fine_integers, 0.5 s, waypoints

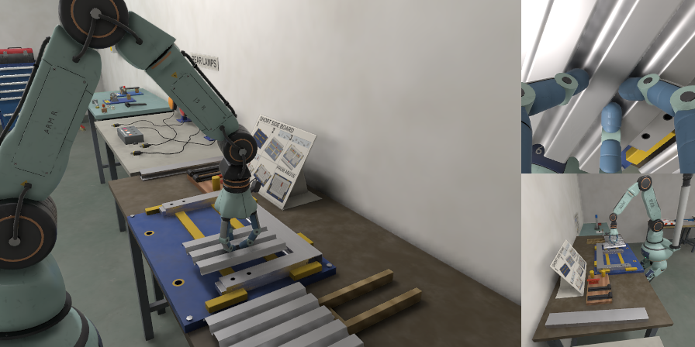R 360 -97 857, 0 8 -100, -23 -97 -8, 24, tips 0 -26 147, 13 11 144, -13 11 143. Base. Camera -140 -718 1347, 64 68 -37, 72 -69 -1
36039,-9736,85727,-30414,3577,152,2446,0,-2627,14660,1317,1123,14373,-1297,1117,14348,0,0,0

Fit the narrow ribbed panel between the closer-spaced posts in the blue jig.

35892,-9557,85600,-30141,3668,-60,957,0,-1123,14098,617,323,13873,-497,317,13848,45,14,0
